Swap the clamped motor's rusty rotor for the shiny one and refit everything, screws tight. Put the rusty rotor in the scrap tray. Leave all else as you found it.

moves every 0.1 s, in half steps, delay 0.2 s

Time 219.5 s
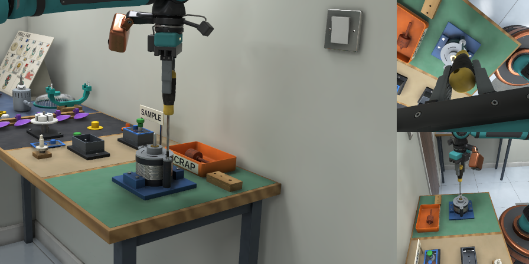C515 R487546531501600500488500401033

R499502502500638500500
R497502501501642498500
R499502502501642498500
R500502500501642498500
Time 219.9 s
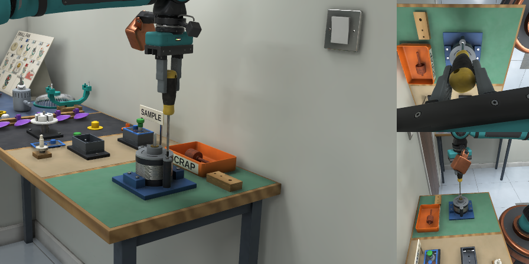C515 R488546531500600500424500435033

R500502500501642498500
R500502500501642498500
R498502499501642498500
R499502497501642498500
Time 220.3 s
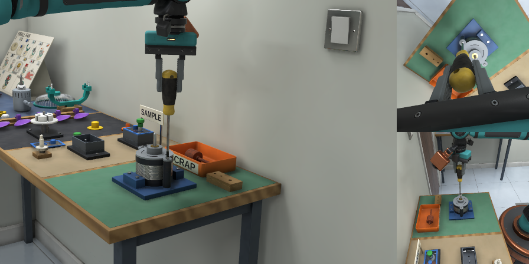C515 R488546531500600500401500511033

R499502497501642498500
R499502497500642500500
R499502497500642500500
R498502499500642500500
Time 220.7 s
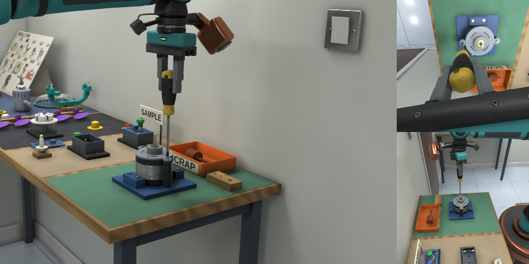C515 R489546531500600501439500579033

R497502498498642499500
R497502498498642499500
R497502498498640499500
R497502498500640500500
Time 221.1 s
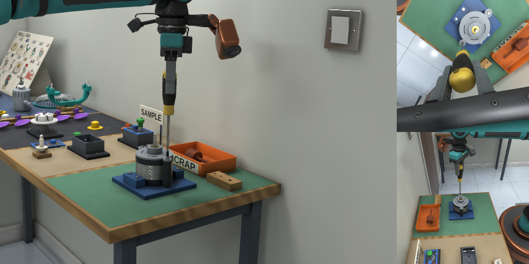C515 R489546531500600500516500599033

R495502497500640500500
R495502497500642500500
R494502498500642500500
R494502498500642500500
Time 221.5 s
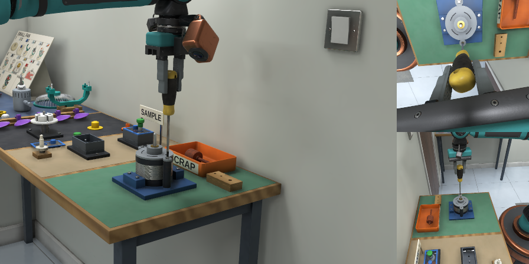C515 R488546530500600501582499557033

R496502499500618500500
R496502499500574500500
hold
hold
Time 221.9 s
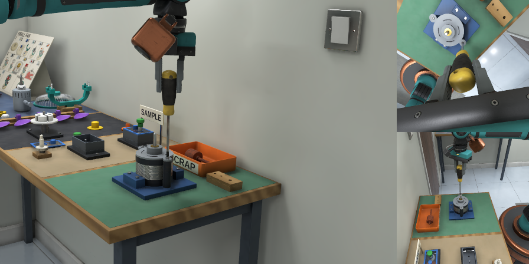C515 R488546530500600501600500492033

R496502499498502499500
hold
hold
R498496499500494500500
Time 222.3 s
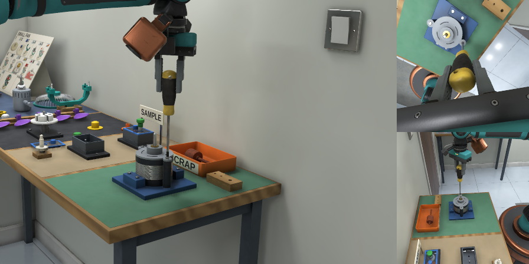C515 R488546530500600500599500487033

R498494499500480500500
R498492499498444499500
R498494499498404499500
R497496501498374499500
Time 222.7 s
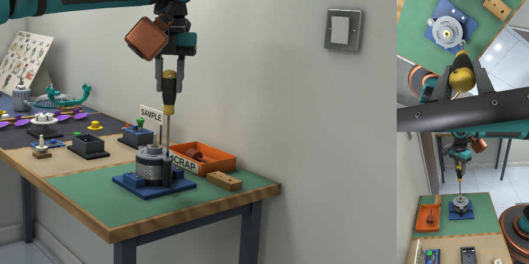C515 R488546530500600500600500498033

R499498502500360500500
R499498502500356500500
R499498502500354500500
R499500502501354498500
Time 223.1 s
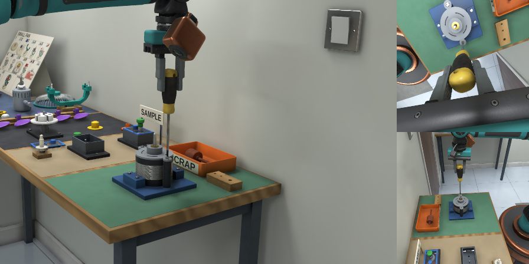C515 R489545530500600500575500566033

R498500503501354498500
R496500502501354498500
R496498502500354500500
R496498502500354500500
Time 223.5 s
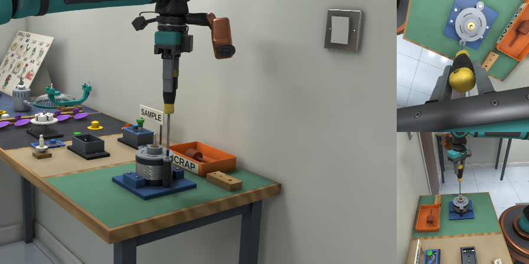C515 R489545531500600500501500600033

R496500502500354500500
R494500501500354500500
R493500500500354500500
R493498500500354500500
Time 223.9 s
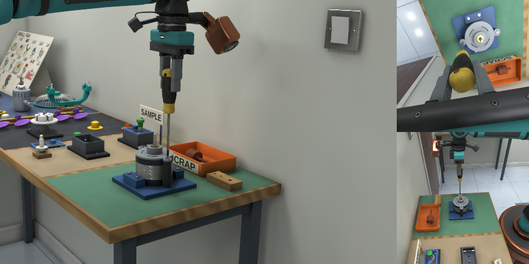C515 R489545531500600500427500568033

R494498498500354500500
R494498498500354500500
R494498498500354500500
R494500498500354500500
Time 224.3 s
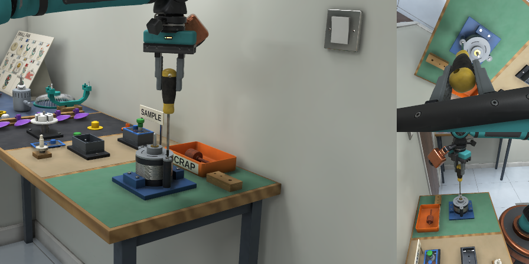C515 R488545531501600500400501491033

R495500497500352500500
R495500497497354501500
R495502497497356501500
R497506498497360501500
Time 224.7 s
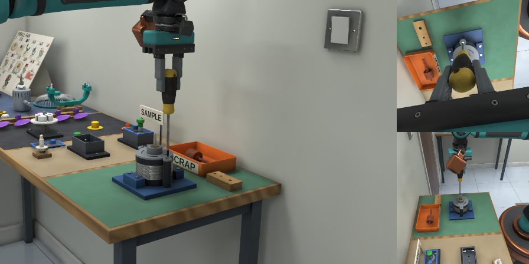C515 R488545531501600500440501420033

R497506498500422500500
R498504499500510500500
R497502501500590500500
R498502503500628500500
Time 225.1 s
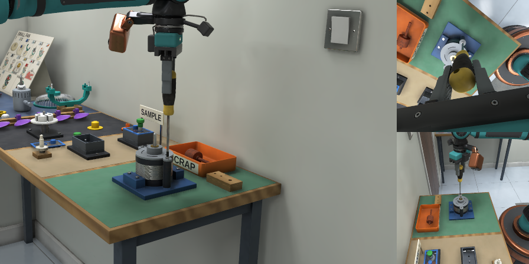C515 R488546531501600500488500401033

R499502502500640500500
R499502502501642498500
R500502500501642498500
R500502500501642498500
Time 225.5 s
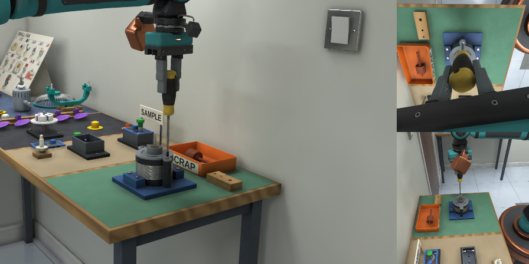C515 R488546531500600500424500435033

R500502500501642498500
R500502500501642498500
R500502500501642498500
R498502499501644498500
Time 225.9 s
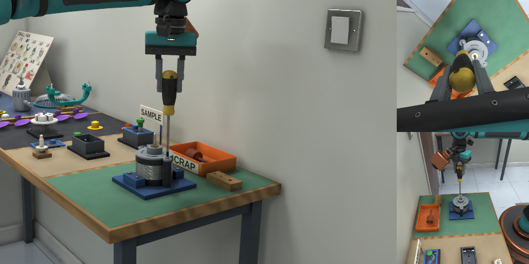C515 R488546531500600500401500510033

R499502497501644498500
R499502497501642498500
R499502497500642500500
R498502499498642499500
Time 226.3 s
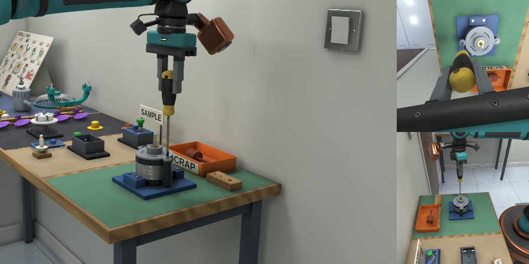C515 R489546531500600501439499579033

R497502498498642499500
R497502498498642499500
R497502498500642500500
R497502498500642500500
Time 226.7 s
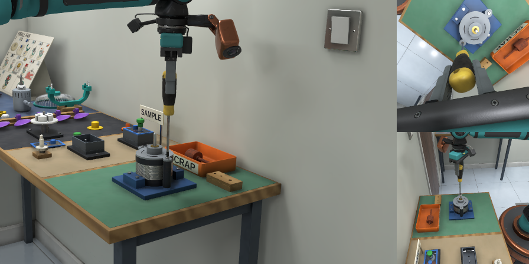C515 R489546531500600501515499599033

R497502498498642499500
R494502498498642499500
R494502498500642500500
R494502498500640500500
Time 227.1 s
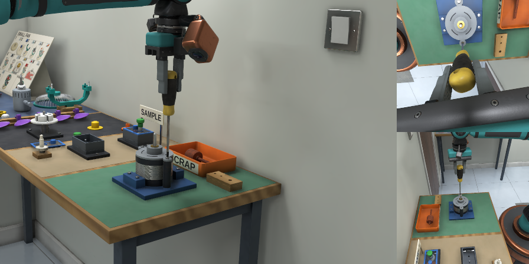C515 R488546530500600500582500557033

R496502499500616500500
R496502499500574500500
hold
hold
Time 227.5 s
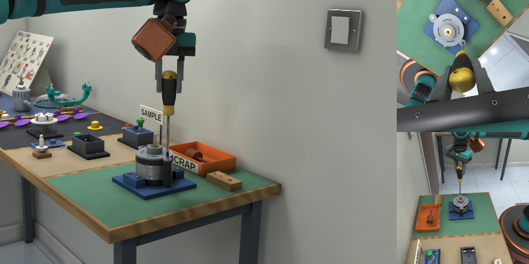C515 R488546530500600500600500492033

hold
hold
R498496499498494499500
R498494499498482499500
R498492499498444499500
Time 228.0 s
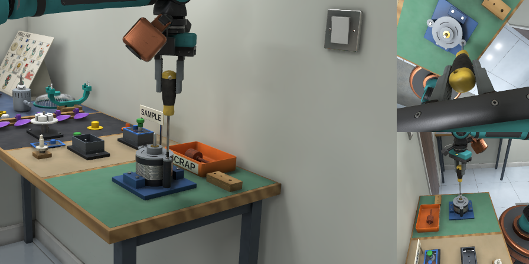C515 R488546530500600500599500488033

R498494499498406499500
R498496499498374499500
R499498502500360500500
R499498502500356500500
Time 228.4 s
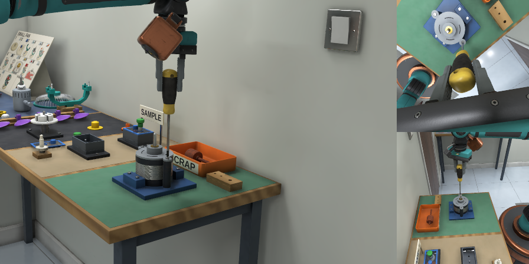C515 R488545530500600500595500531033

R499498502500354500500
R499500502501354498500
R498500503501354498500
R496500502501354498500
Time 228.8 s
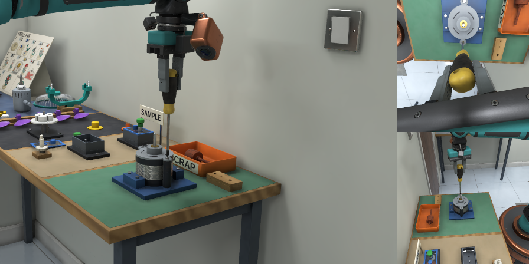C515 R489545530500600500542500591033

R496498502498354499500
R494498501498354499500
R494498501500354500500
R494500501500354500500
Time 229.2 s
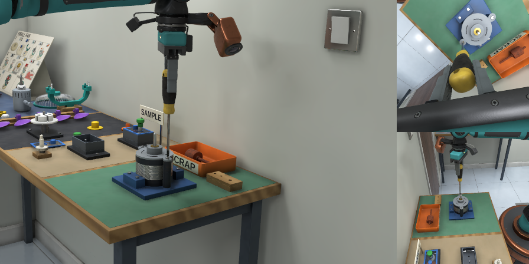C515 R489545531501600499460501592033

R494500501500354500500
R494500501500354500500
R493498500499354502500
R494498498499354502500
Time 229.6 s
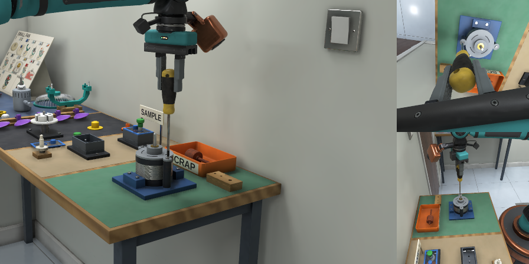C515 R488546531501600500405501532033

R494498498499354502500
R495500497500352500500
R495500497500352500500
R495500497500354500500
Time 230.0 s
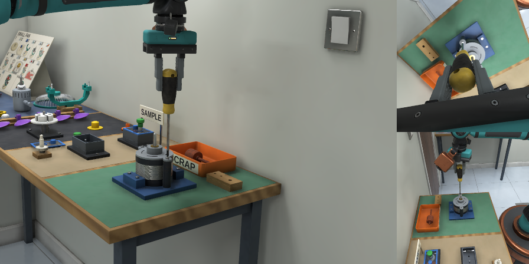C515 R488545531501600500413501451033

R495502497497356501500
R497506498497362501500
R497506498498424499500
R497504501500514500500
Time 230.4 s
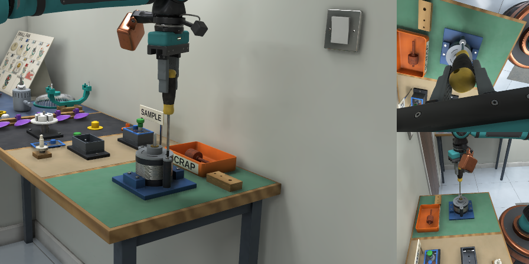C515 R487546531501600500477500403033

R497502501500592500500
R498502503500632500500
R499502502500644500500
R499502502501646498500
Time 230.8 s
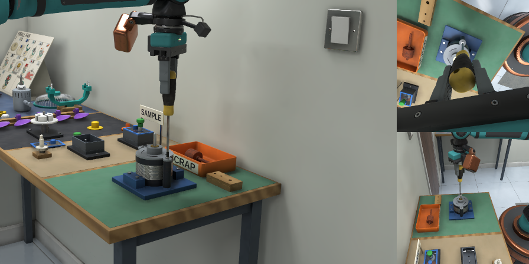C515 R488546531500600500454500411033

R500502500501646498500
R500502500501646498500
R500502500501648498500
R500502500501648498500
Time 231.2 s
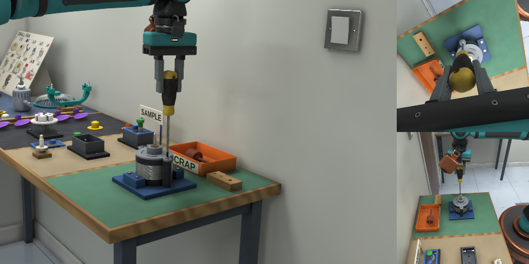C515 R488546531500600500403500474033

R498502499501648498500
R499502497501648498500
R499502497501646498500
R499502497500646500500
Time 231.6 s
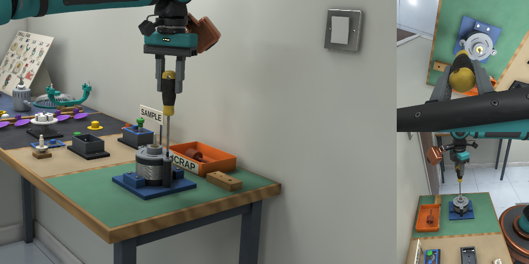C515 R488546531500600500416500555033

R498502499498646499500
R498502499498648499500
R497502498498648499500
R498502496500646500500
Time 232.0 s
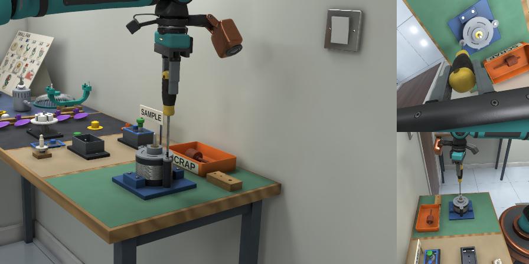C515 R489546531500600500484500599033

R497502498500614500500
R497502498498570499500
hold
hold
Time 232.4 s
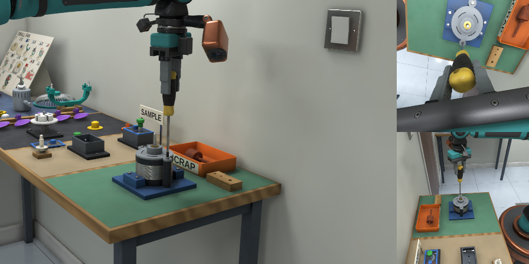C515 R489546530500600501549499587033

hold
hold
R497502498498536499500
R497502498500570500500
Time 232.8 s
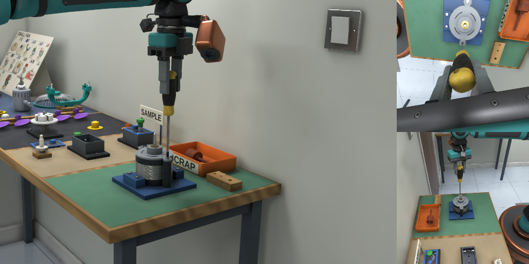C515 R489546530500600500552500585033

R497502498500598500500
R497502498500608500500
R496502499498610499500
R496502499498612499500
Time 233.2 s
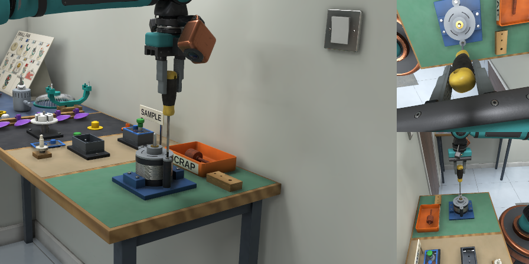C515 R489546530500600501583500556033

R494502498498612499500
R496502499500606500500
R496502499503578499500
R497502501503546499500
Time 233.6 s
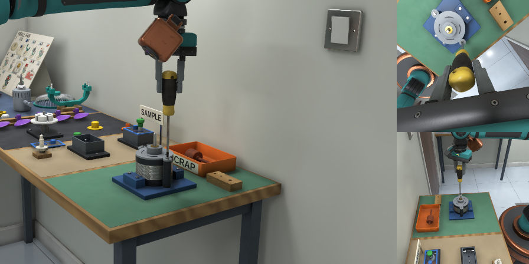C515 R488546530500600499600500506034

R497502501
hold
hold
hold
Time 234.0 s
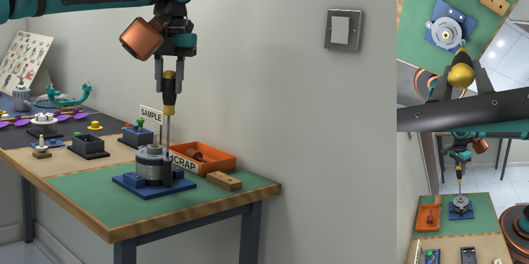C515 R488546530500600500598500481033

R497496501501498498500
R497494501501486498500
R497492501499448497500
R498494499499406497500
R498496499498374499500
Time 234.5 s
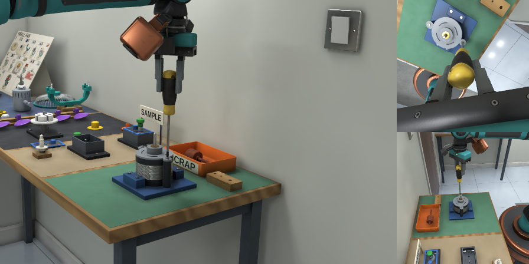C515 R488546530500600500599500488033

R500498500500360500500
R499498502500356500500
R499498502500354500500
R499502502498354499500
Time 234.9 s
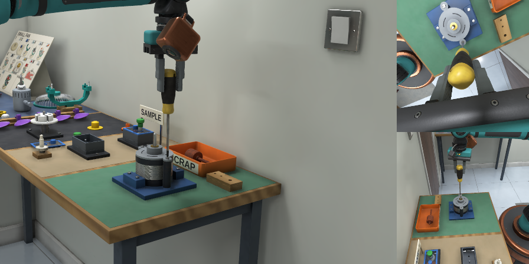C515 R489546530500600500581500559033

R499508502499360497500
R497508501501420498500
R496506499501500498500
R497502498500570500500
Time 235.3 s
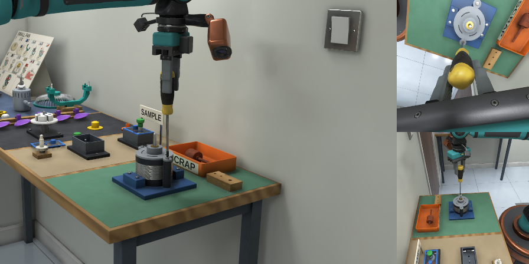C515 R489546531501600500517500599033

R497502498500602500500
R497502498500614500500
R497502498500616500500
R497502498500590500500
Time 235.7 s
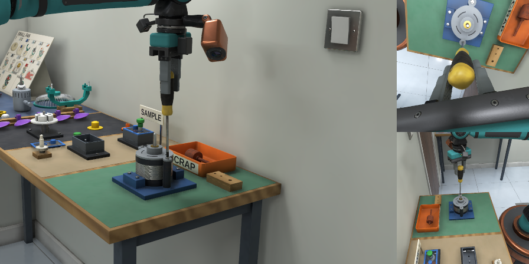C515 R489546530501600500556500583034

R496502499
R496502499502522501490
R496502499502506501490
R497502501500502500490
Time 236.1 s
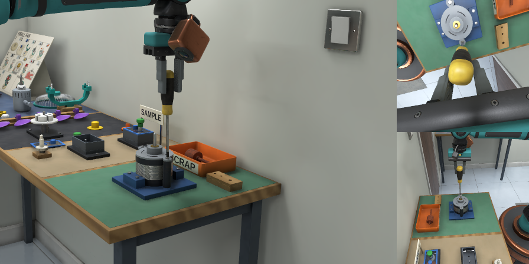C515 R489546530501600500583499555030

hold
R497502501
hold
hold
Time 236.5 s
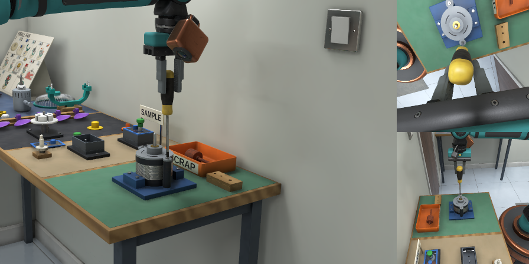C515 R489546530501600500584500555030

hold
R496502499500530500500
R496502499500560500500
R496502499503584499500
R496502499502588501500
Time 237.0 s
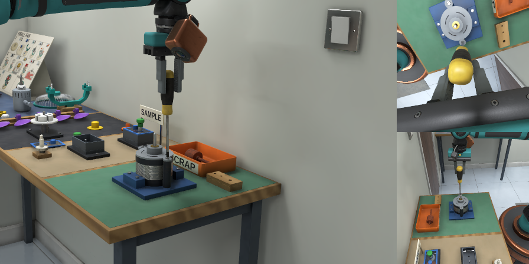C515 R488546530501600500589499545029

R496502499502564501490
R496502499502536501490
R496502499500512500474
R497502501500504500500
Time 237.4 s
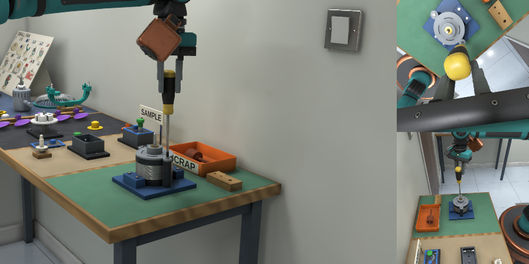C515 R488546530501600500600499507024

hold
hold
hold
hold
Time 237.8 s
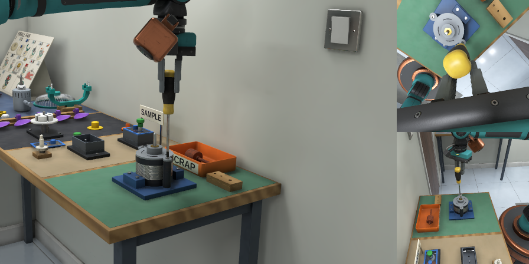C515 R488546530501600500600499506022

R496502495500500500506
R497502491
R498502484
R499502480
R499502476
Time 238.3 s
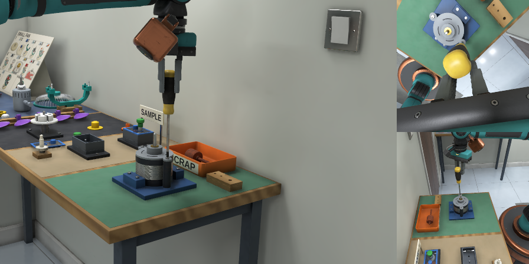C515 R488546529501600500600499505022

R499500476
R497500479
R498500484
hold
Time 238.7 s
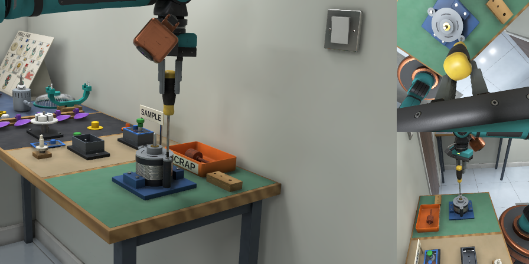C515 R489546526500600500600500505022

hold
hold
hold
R497500505500486500534
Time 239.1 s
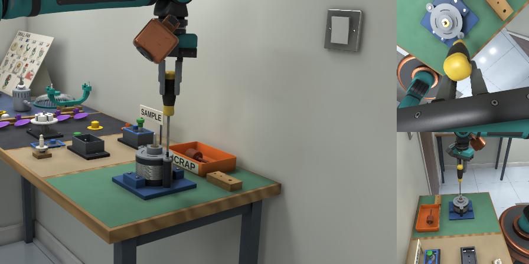C515 R489546525500600500600500505021

R496500514500470500500
R494500523500452500500
R494500530501442498500
R494500527501444498500
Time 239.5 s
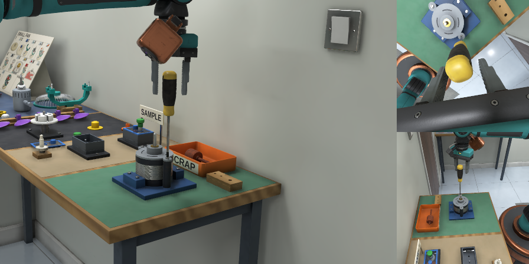C515 R489546526500600500598500518055

R494498523501454498500
R494498513500472500500
R496498507500486500500
hold
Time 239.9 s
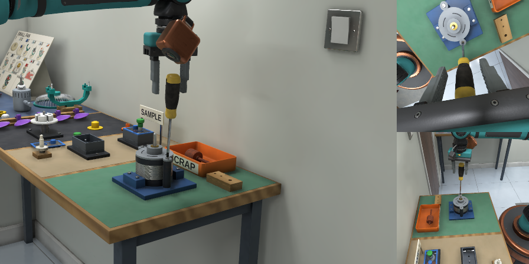C515 R488546530500600500589500545055

hold
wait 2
R500500493506500502500
R504502486511500505500
R509502475518500509500
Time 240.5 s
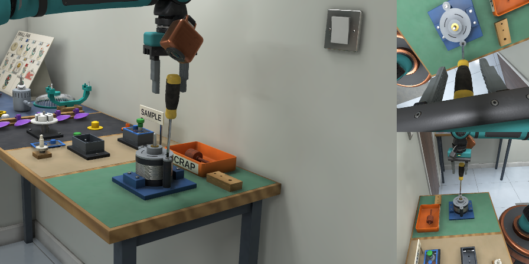C515 R488546531500600500588500547055

R513502470519500511500
R512502472519500511500
R508500477516500508500
R504500486
